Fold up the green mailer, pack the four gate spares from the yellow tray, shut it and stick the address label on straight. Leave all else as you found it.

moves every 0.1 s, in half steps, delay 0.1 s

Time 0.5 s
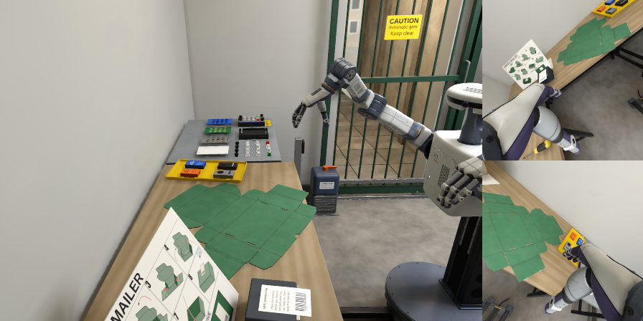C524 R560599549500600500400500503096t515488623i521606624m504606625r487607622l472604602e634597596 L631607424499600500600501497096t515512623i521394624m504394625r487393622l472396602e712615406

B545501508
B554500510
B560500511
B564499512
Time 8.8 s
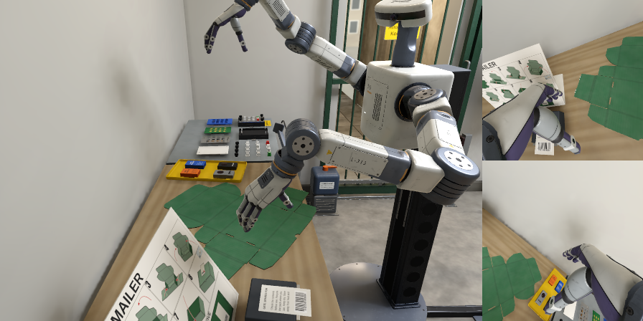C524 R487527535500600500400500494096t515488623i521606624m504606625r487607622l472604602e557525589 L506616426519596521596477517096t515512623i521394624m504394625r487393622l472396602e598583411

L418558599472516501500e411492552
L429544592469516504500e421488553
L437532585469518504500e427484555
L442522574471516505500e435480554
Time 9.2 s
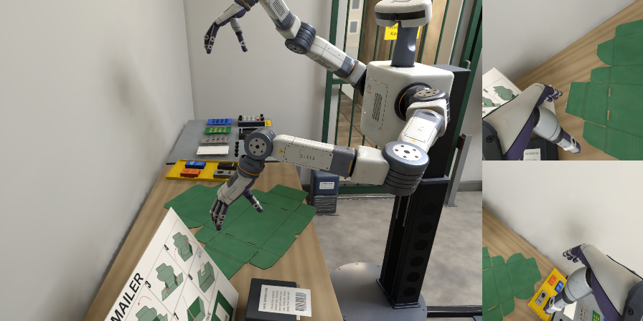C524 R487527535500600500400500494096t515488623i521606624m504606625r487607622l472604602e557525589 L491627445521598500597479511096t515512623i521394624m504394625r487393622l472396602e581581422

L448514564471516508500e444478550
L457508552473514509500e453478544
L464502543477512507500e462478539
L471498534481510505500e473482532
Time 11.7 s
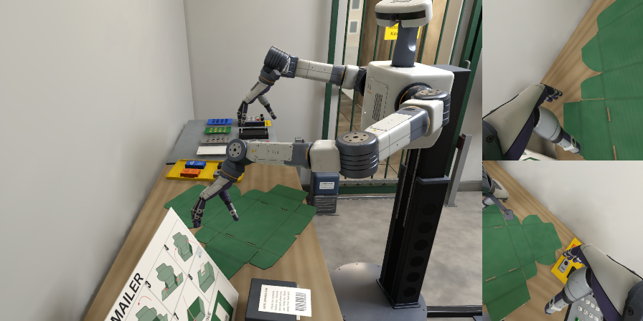C524 R515596542520598506402520501096t515488623i521606624m504606625r487607622l472604602e547558619 L476644461511594469599488500096t515512623i521394624m504394625r487393622l472396602e568582437

R541610512503504490500e499554517 L500524500
R543612510503504490500e500552513 L500524500
R543608510503504490500e501548511 L500522500
R543612510503502490500 L500522500e502510501
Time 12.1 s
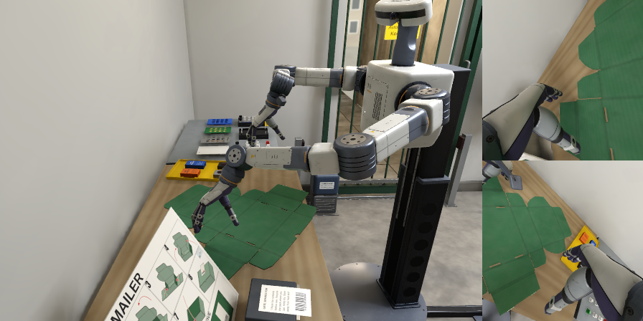C524 R524618544527596507404527504096t515488623i521606624m504606625r487607622l472604602e547569622 L476649461512594468599488500096t515512623i521394624m504394625r487393622l472396602e567584438

R540612511503502490500 L500524500e500510503
R535608510503502492500 L497520500e498502506
R529614508502502494500 L502526501
R519610505501502496500 L500522500
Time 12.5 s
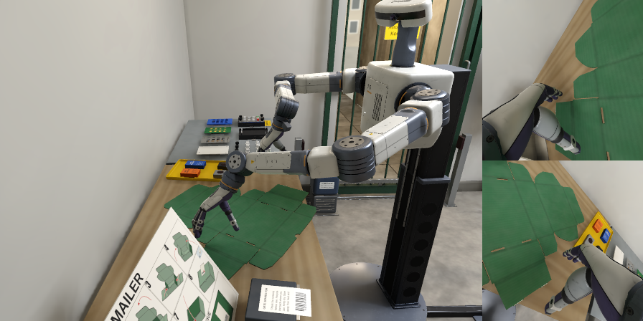C524 R531641546533594509406532506096t515488623i521606624m504606625r487607622l472604602e548580624 L476653461512594468599488500096t515512623i521394624m504394625r487393622l472396602e567585439

R509582502 L500516500
R503550500 L498508499
R500520500
L501502498
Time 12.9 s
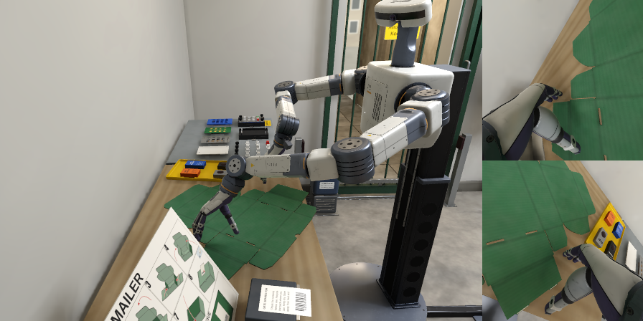C524 R532653546534594509406534507096t515488623i521606624m504606625r487607622l472604602e549587623 L476656461512594468599488500096t515512623i521394624m504394625r487393622l472396602e567587439

hold
hold
hold
R497520500 L498522503
R497540500 L496540505
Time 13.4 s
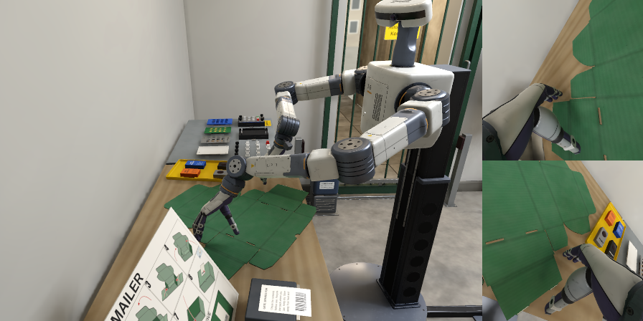C524 R532653546534594509406533507096t515488623i521606624m504606625r487607622l472604602e549588623 L476656461511594468599488500096t515512623i521394624m504394625r487393622l472396602e567587440

R500542497 L501542506
R501526493 L506526502
R506510482 L518512499
R513504477 L530504498
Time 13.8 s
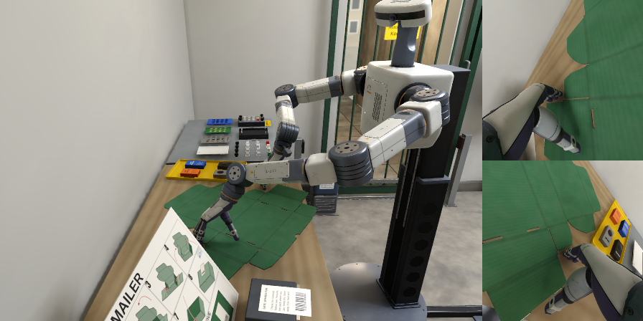C524 R532660546534594509406533507096t515488623i521606624m503606625r487607622l472604602e549591621 L477663461512594468599488500096t515512623i521394624m504394625r487393622l472396602e567590440

R514504488500500497500 L541502496
R512502507 L548502494
R512502520m502499501 L556500496500498497500
R515504527 L566498496502498494500i501502501e533490457
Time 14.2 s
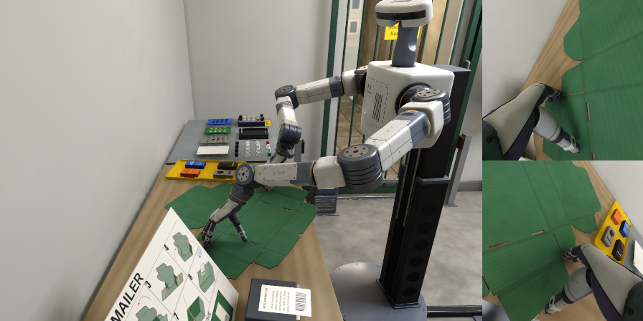C524 R534659544534594509406533507096t515488623i520605624m504608625r487607622l472604602e550592622 L485663460511594468599488500096t515512623i520392623m504394625r487393622l472396602e573590433

R515504532501500496500 L578496497505498491500i501503501e538484454
R515504532 L585496495506498489500i502503501e542484452
R514504534i502502500m499499501 L589496496510498487500i502503501
R514504534m498499500 L594496497514498488500
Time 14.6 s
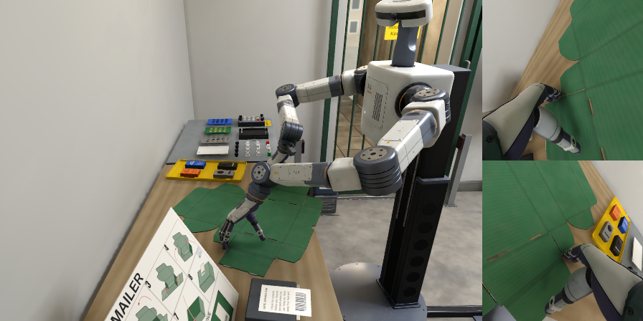C524 R537659550534594509406534507096t515488623i520605624m506606625r487607622l472604602e551591627 L501662460516594471599483502096t515512623i520393624m504394625r487393622l472396602e581587423

R513504535e511492531 L596496501515496487500
R513504533499500494500i502503499m498500500 L595496505515498487500i502503501
R511502531 L591496510515498487500
R513502533m498501501 L587498512515498487500i502503501
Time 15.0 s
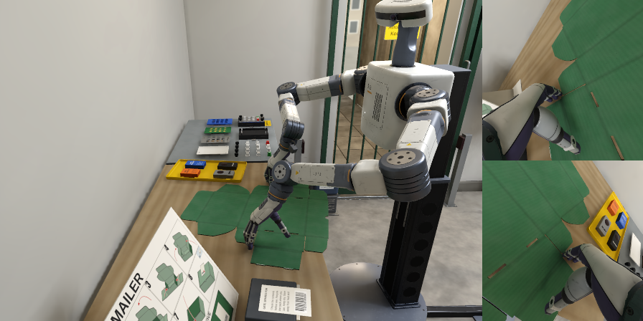C524 R539659556535593509406535507096t515488623i521605624m504605625r487607622l472604602e554590634 L520661460524595482597476502096t515512623i521394624m504393625r487393622l472396602e593585414

R515502529 L578498517513498487500
R516502528501500496500m499502500 L571500520509500489500
R516504525 L559502518503500490500e519492489
R517504521 L549502515502500491500e511490493
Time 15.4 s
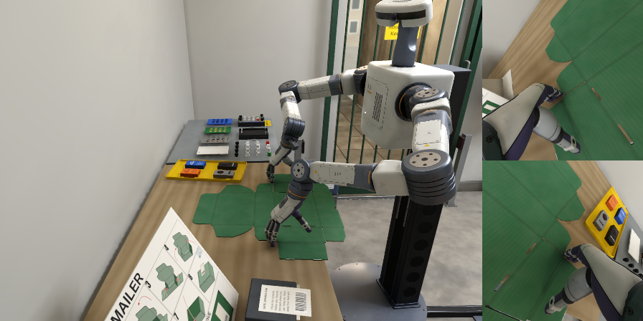C524 R542659562536593509407536507096t515488623i522607624m503606626r487607622l472604602e556589639 L536660464530595489595470501096t515512623i522396625m504392625r487393622l472396602e601584410

Ri500499500 L530502511i501500500m501502501e504496498
Li500501500
R503504502 Li500502500m501503501
Rm500499500 L497504500500500497500i500503501
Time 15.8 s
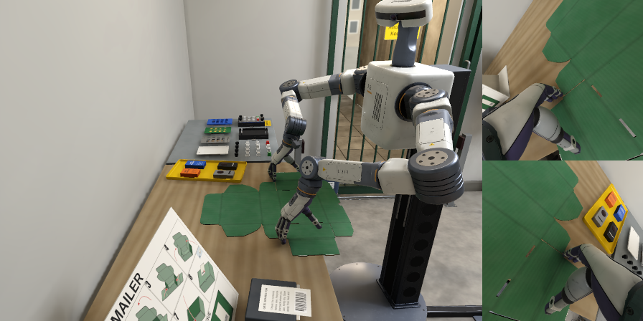C524 R543659564536593509407536507096t515488623i521604625m504607625r487607622l472604602e557589640 L542659465532594489595468501096t515512623i522397625m504393625r487393622l472396602e602583410

Li500502501
Ri500504499 Li500498500
R499494502t500511501i500490500m500487500r500488500l500491504 L497496498t500497501i499503501r500505500l500503502
R494478505 L489478494t500486504i499508502m500504501
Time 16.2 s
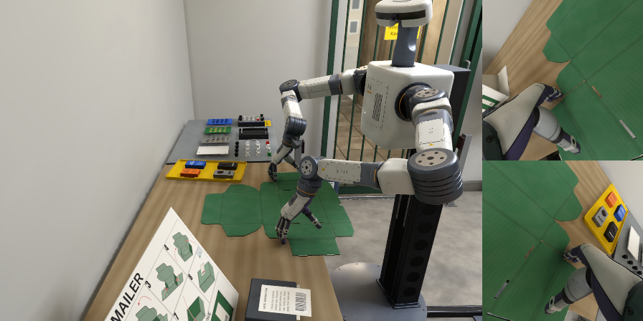C524 R544659564536593509407536507096t515488623i521604625m504607625r487606622l472604602e557589640 L542659466533594489594467501096t515512623i521397625m504394625r487393622l472396602e601583410

R476460489498500503500t500514501i500487500m500487500r500489500 L480472487507500508500t500472505i499516503m500507501
R455452457496498512500t500503500i500501500m500499500r500494500l501495503 L475478480518498526500t501464503i500517502m500511500
R438452429494498518500t500511501i500495501m500496501r500493500l501494503e466476446 L474492475525496540500t500508498i500493498m500501499
R434450416493498522500t500504500i500495500m500495500r500496500 L473498469530496546500
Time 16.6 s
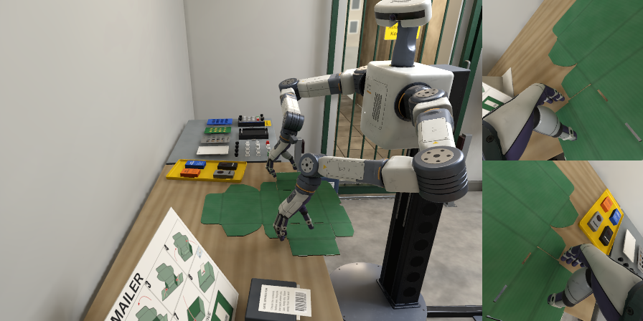C524 R537652559532594507405532505077t515501625i521593626m504594625r488592622l472594607e553586635 L537655463523597496597477500058t515482628i521414628m504403626r488398622l472399604e609581406

R434452416493500522500i500497500m500495500r500496500 L477498474525498540500
R433454420493500522500t500500499i500498500m500495500 L487498485516500528500
R430454420492500524500t500511500i500496500l500499500 L491498495509500515500
R431454419492498524500t500501500i500498500m500498500
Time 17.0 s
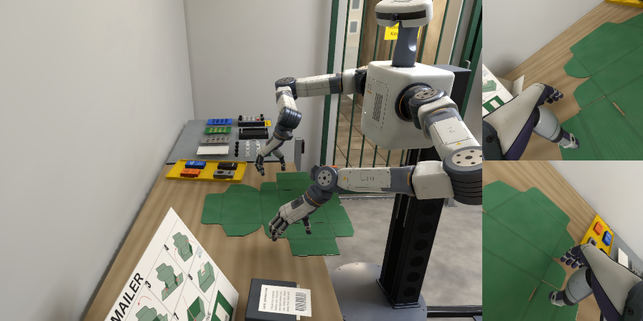C524 R523642542518598503402518504067t515506624i521588626m504588625r488588622l473590609e548582622 L533655460500599511600501499093t515507624i521399625m504399625r487398622l472399604e619580404

R434454418492498524500t500510500i500496500m500497500e482478432
R434454418493500522500t500495500i500502500m501500500e484476432 L501502498
R433454420492500524500m500501500e487476429
R434454418492498524500
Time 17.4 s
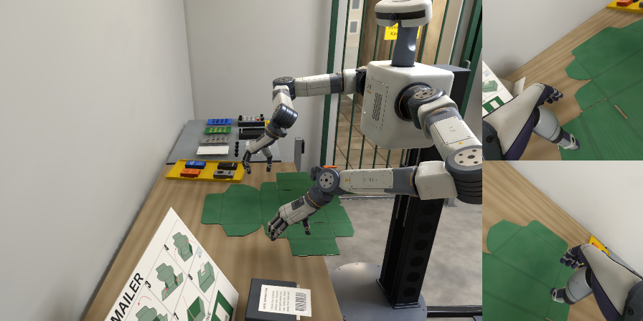C524 R509633526502600498400502503059t515511625i521585626m504586625r488587622l473589609e544578607 L532655460499599512600502499093t515507624i521399625m504399625r487398622l472399604e619580404

R443460433494498521500
R462474455495500514500
R482488478
R493496492
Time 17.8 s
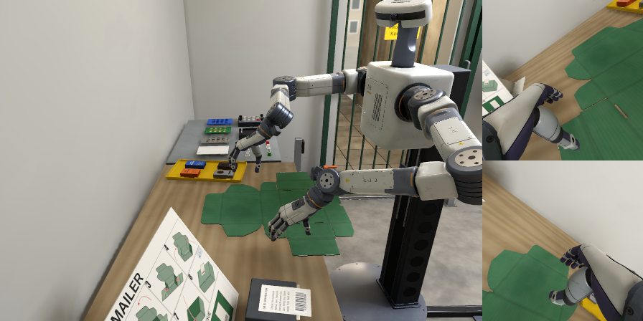C524 R498626514490599494400490502065t515507625i521587626m504587625r488587622l473589609e544576598 L533655459499599512600501499093t515507624i521399625m504399625r487398622l472399604e619580404

hold
hold
hold
B495500500
B483501500
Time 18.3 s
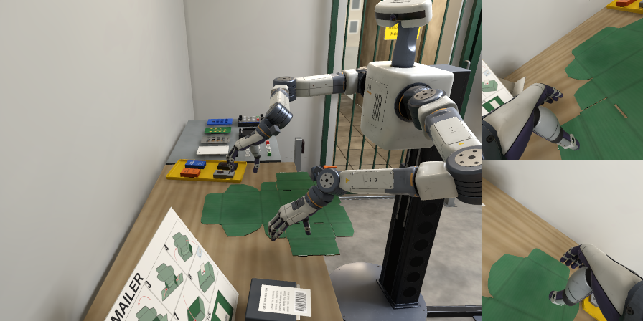C524 R498626513490599493401490502065t515507625i521587626m504587625r488587622l473589609e544576598 L533655460499599512600501499093t515507624i521399625m504399625r487398622l472399604e619580404

B468503499
R510494500500500503500 B459504499
B460503500
B472502500
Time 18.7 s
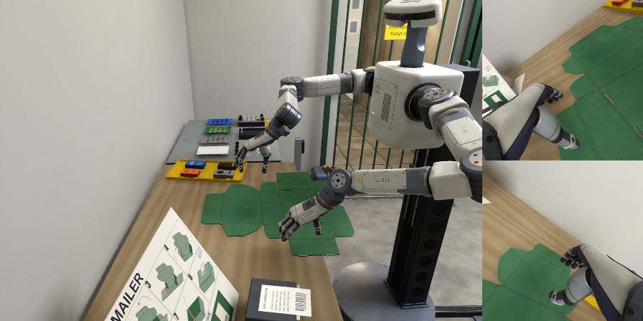C524 R512626513489599493401490503065t515507625i521587626m504587625r488587622l473589609e560576598 L546655459499599512600501499093t515507624i521399625m504399625r487398622l472399604e634580403

L493504502500500500500
hold
L487508500
hold
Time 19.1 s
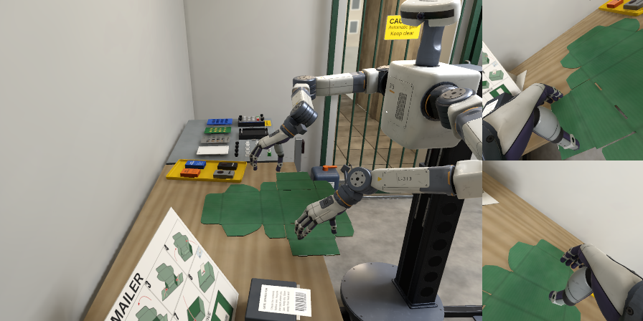C524 R516626513489599493401489503065t515507625i521587626m504587625r488587622l473589609e562576598 L551655460498599512600502499093t515507624i521399625m504399625r487398622l472399604e637581403

hold
hold
hold
L496502499
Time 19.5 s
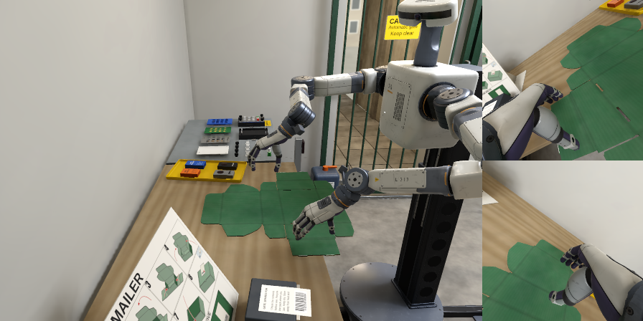C524 R517626513489599493401489503065t515507625i521587626m504587625r488587622l473589609e562576598 L551655459498599512600502499093t515507624i521399625m504399625r487398622l472399604e637580403

hold
hold
hold
R487460500 L503526500
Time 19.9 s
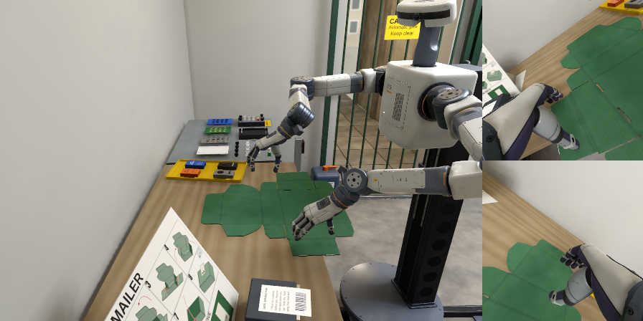C524 R517626513489599493401489503065t515507625i521587626m504587625r488587622l473589609e562576598 L551655459498599512600502499093t515507624i521399625m504399625r487398622l472399604e637580403

R470424499 L501552498
R460400499 L501556498
R463400499e500448490 L501540498500500503500
R464398500e503442490 L504520498499500517500
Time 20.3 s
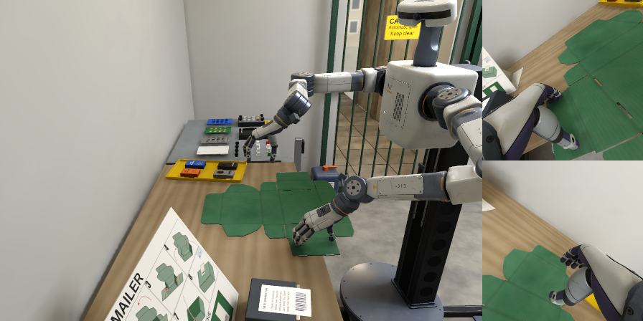C524 R511611513489599493401490503065t515507625i521587626m504587625r488587622l473589609e562568597 L551663459498599512600502499093t515507624i521399625m504399625r487398622l472399604e636584404

R464400500e504444482 L510510497501500528500
R461402498e506448479 L512510497502500537500
R462410496 L510510497502500537500m500498501
R474442498 L511510499502500537500
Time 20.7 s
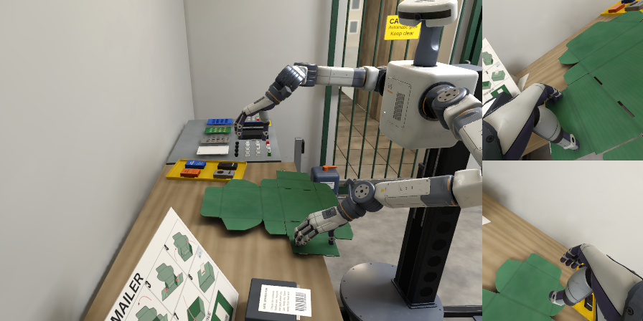C524 R504591513489599493401490503065t515507625i521587626m504587625r488587622l473589609e563557593 L552663459478597512597522499093t515508624i521399625m504400625r487398622l472399604e642585403

L510512497502500540500m499498501
R496500499 L508512499502500540500m499498500
L507512498502500540500m499498500
L506512499502500540500
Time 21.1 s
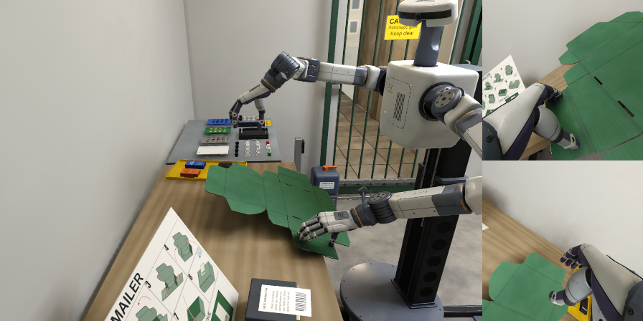C524 R502586513489599493401489503065t515507625i521587626m504587625r488587622l473589609e563556592 L553662459454588513589546499093t515507624i521399625m504399625r487398622l472399604e647588403

L504512498502500540500t500501500
L504512498502500540500
L504512498502500540500
L503512500501500541500t499501500
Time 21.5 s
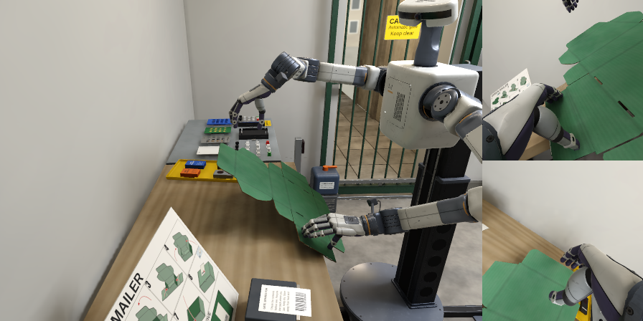C524 R502586513489599493401489503065t515507625i521587626m504587625r488587622l473589609e563556592 L555661459433573513573568500094t516507624i521399625m504399625r487398622l472399604e648593404

R494506498 L503512500502500540500
R494522498 L497510500502502527500
R498536499
R510534500 L490508500
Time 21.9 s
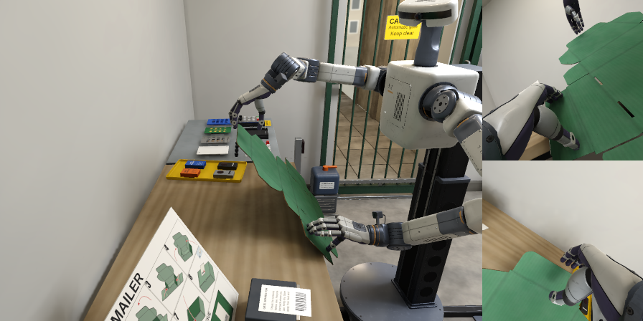C524 R502588513489599493401489502065t515507625i521587626m504587625r488587622l473589609e563558592 L556661459419557515557582500094t515508624i521399625m504398625r487398622l472399604e648599406

R523520500
R532504497
R542496495500500497500i500498500m500498500 L488508499501500498500
R547484498499500494500 L484506498501498486500t501501499
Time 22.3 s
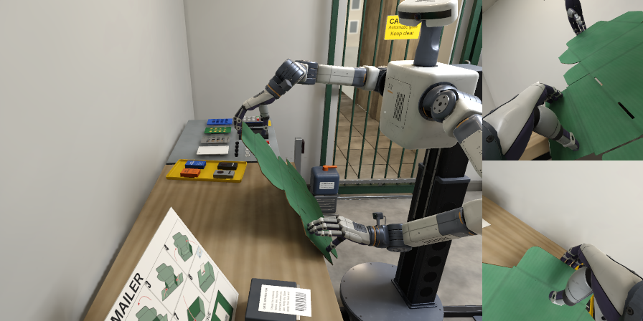C524 R508591513489599493401489503066t515507625i521588626m504588625r488588622l473589609e563559595 L556661459419557515557582500094t514508624i521399625m504398625r487398622l472399604e648599406

R550484498e503480512 L481506498499498472500
R547492498499498494500e501486511 L478506498498500463500m499500500
R542500498501498493500 L480508497499500462500
R538508497501498493500 L480508497499500462500t502501499
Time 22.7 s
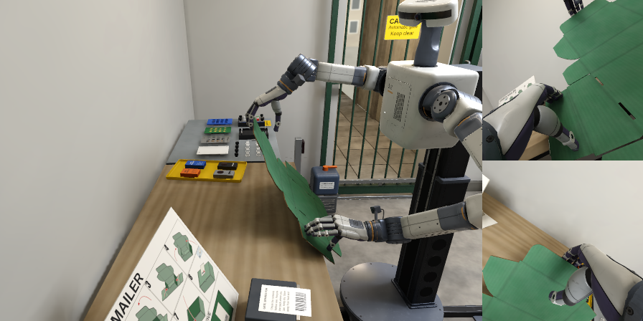C524 R519588513492599492400492502066t515507625i521588626m504587625r488587622l473589609e563556597 L555661459431571514572570499094t514508624i521399625m505398625r487398622l472399604e648593404

R535512497499500494500i500498500 L481510498501498460500t502502498
R535518497499500494500i500497500 L482512496499498459500t502503498m498500501
R537520498499500494500 L484512498499500459500t504503499m497500501
R538524499499498494500 L486514499501500460500
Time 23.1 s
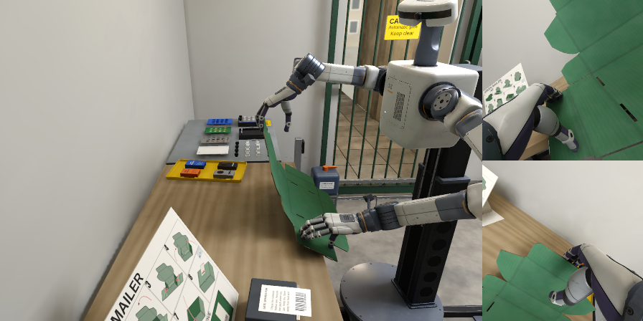C524 R527590513495600492400495502066t515507625i521588625m504587625r488587622l473589609e563558599 L553662459452587512587549499095t514508622i521399625m505399625r487398622l472399604e647588403

R541526499 L487514497501498460500t503503499
R542528498501498496500i499497500e499508504 L488514499501498460500m497499501
R542530498501500496500e499508504 L488516499500500457500
R541532499499500494500e499512504 L490516500500500457500
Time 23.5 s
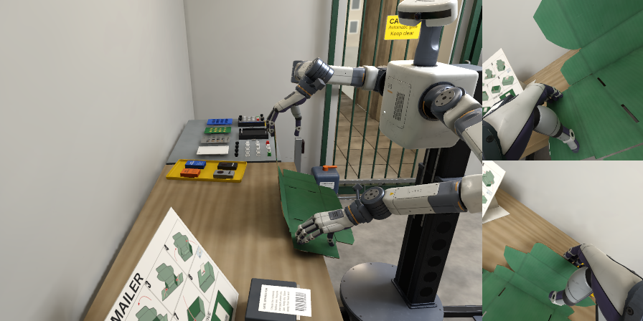C524 R536595513498600491400498501065t515507625i521587625m504587625r488587622l473589609e563560600 L552663459476596512597524499096t515509622i521399625m504398625r487398622l472399604e642586403

R547532501501500493500 L493516499499498462500e458492505
R568524500500500490500 L497514500500498474500
R592516498500498487500i500498500e502482494
R606518497499498484500e505460494 Lt500499502
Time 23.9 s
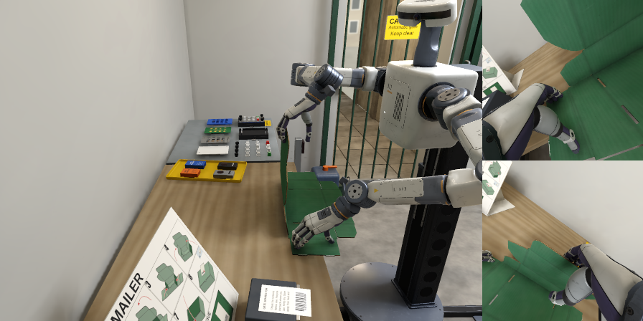C524 R548600513503600491400503501065t515507625i520586625m504587625r488587622l473589609e562561600 L550663459496599512600504499096t517511621i521399625m503399625r487398622l472399604e636584404

R609526496501498483500e504464488 Lt498497503m500500501
R604538497502498481500e500494480 Lt498497502
R598548498502498481500i501499500e498518473 Lt498497501m501501501
R592560498500498480500e497536475 Lt498489503i500505502m501503501
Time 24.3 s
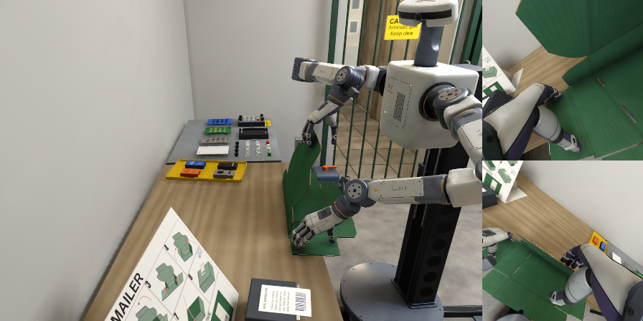C524 R570606513514599491401514500064t515507625i521586625m504587625r488587622l473589609e563558596 L551664459496599512600505499096t517511623i521399625m503397625r487398622l472399604e636584404

R588568498499498482500 Lt499480504i500510502m501506501
R581578497501498483500 Lt499475504i500512502m501507501
R570578498501500483500i500501500 Lt499479504i500507501
R541552499 Lt499485502i501500500
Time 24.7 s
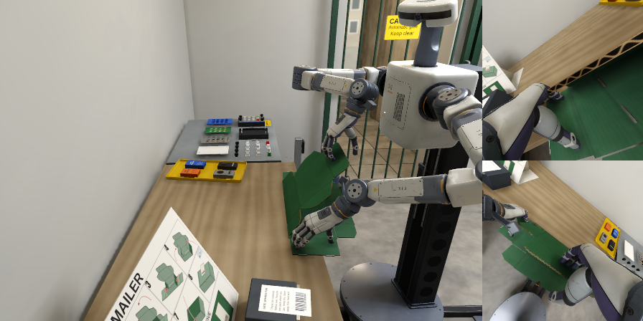C524 R589619513525596491403525499064t515507625i522585625m504587625r488587622l473589609e562568591 L551663459496599512600504500085t516504626i520410628m504397625r487398622l472399604e636584404

R514522498 Lt499493501i500496499m500505500
R500504497i499501500 Lt499496501i500495500
Lt499497500i500495499
Lt499499500i500496499m500503501
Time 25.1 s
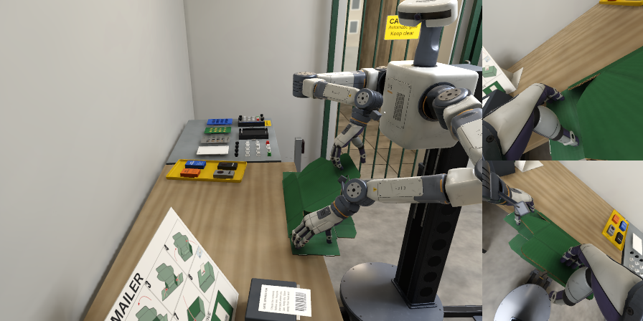C524 R593624513528595491404528499065t515507625i521586625m504587625r488587622l473589609e562570590 L551663459497599512600503500086t516503626i521405627m504398624r487398622l472399604e636584404

Lt499500500i500496499m500502501
Lt499501500
Rm500499500 Lm500501501
Lt499502500i500499500
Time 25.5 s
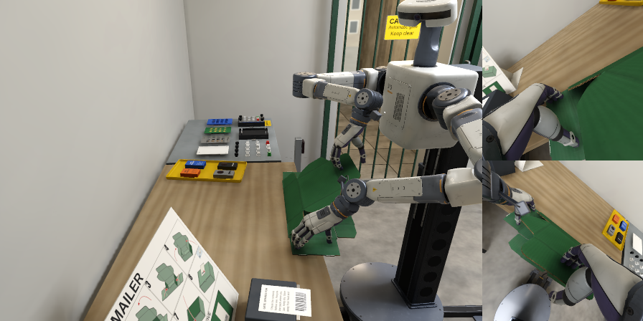C524 R592624513528595491404528499065t515507625i521587625m504587625r488587622l473589609e562570590 L550663459497599512600503500089t516504625i521401626m504399624r487398622l472399604e636584404

R495502496
Li500499500
Lt500502500
hold
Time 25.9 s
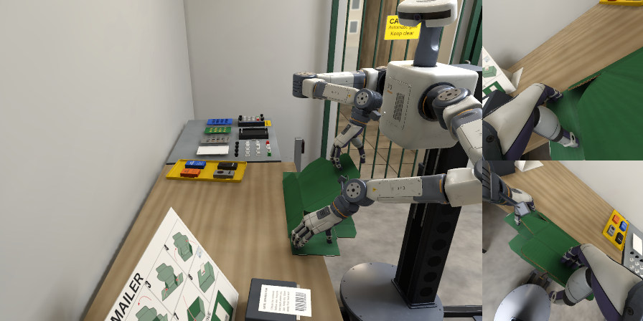C524 R592624513528595491404528499065t515507625i521587625m504586625r488587622l473589609e562570590 L550663459497599512600503500090t516505625i521400626m504399625r487398622l472399604e636584404

hold
Rm501500501 Lt499497501i500503501m500502501
R476478499500500503500 Lt499494501i500504501
R437438499500500513500
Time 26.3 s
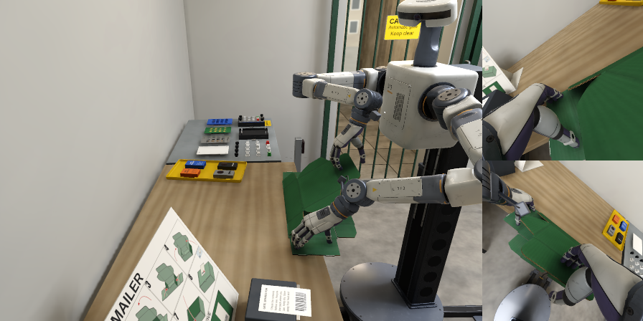C524 R591623513528596491404528499065t515507625i521587625m504586626r488587622l473589609e562570591 L551663459497599512600503500089t516504625i521402627m504398625r487398622l472399604e636584404

R400410498500502520500 Lt499493501i500502500m500503501
R380408498501502521500e503432535 Lt500495501
R367424498501502521500m500500499e505444536 Lt500497501i500499500
R360442500500502523500e504464534 Lt500499500i500497499m500502500
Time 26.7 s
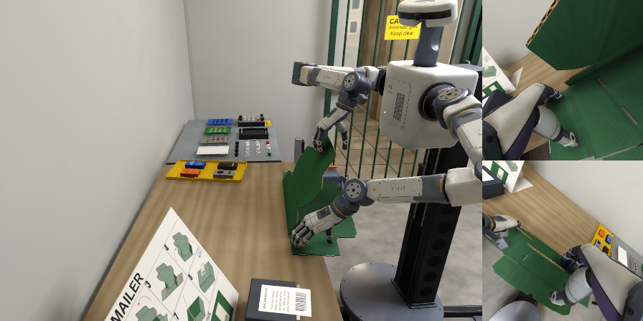C524 R568605513514599492401514500065t515507625i521587625m505587626r488587622l473589609e563557597 L551663459497599512600503500088t516504625i521404627m504398625r487398622l472399604e636584404

R353458500498502522500e503482525 Lt499500500
R350470500500502520500m499500500e502488517 Lt499498501m500502501
R350470500499502517500e502488507 Lt499494501i500500499m500503501
R353462500501502516500e503486500
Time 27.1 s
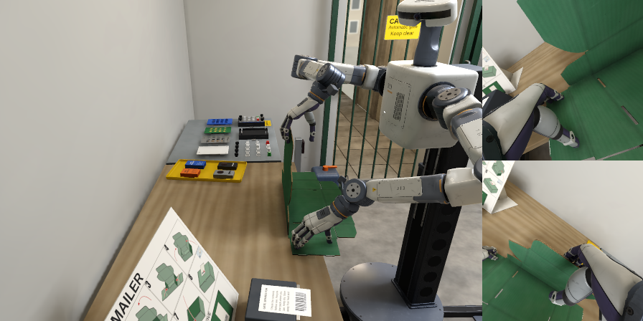C524 R539598513501600491400501501065t515507625i521587625m504587625r488587622l473589609e564554601 L551663459497599512600503500087t515504625i521406628m503398625r487398622l472399604e636584404

R396450497500500513500 Lt500493501
R464446497 Lt500494501
R544456496499500504500
R606480497e506476505 Lt500495501i500495499
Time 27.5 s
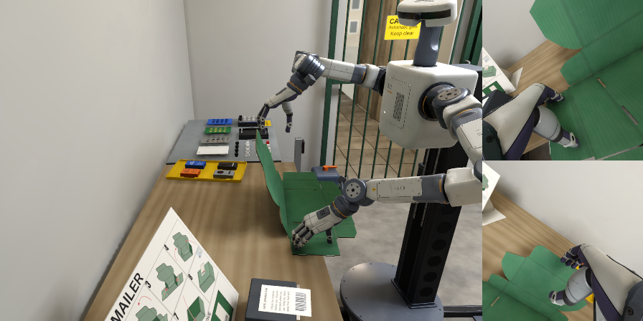C524 R529587513495600491400496501065t515507625i521587625m504587625r488587622l473589609e564550600 L551663459497599512600503500086t516504625i521408628m504398625r487398622l472399604e636584404

R609500496e504482501 Lt500497501i500494499m500502501
R562504498
R517504498
Lt499495501i500501500m500504501
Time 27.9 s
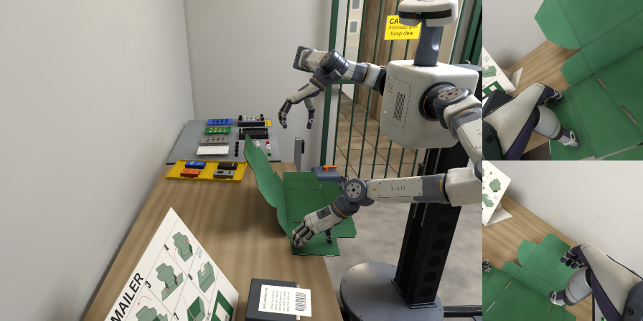C524 R544587513494599491400494502065t515507625i521587625m504587625r488587622l473589609e565547600 L551663459497599512600503499088t516504625i521403627m504398625r487398622l472399604e636584404

R497504498 Lt499492501i500502500
hold
Lt500494501
Lt500496501i500498500
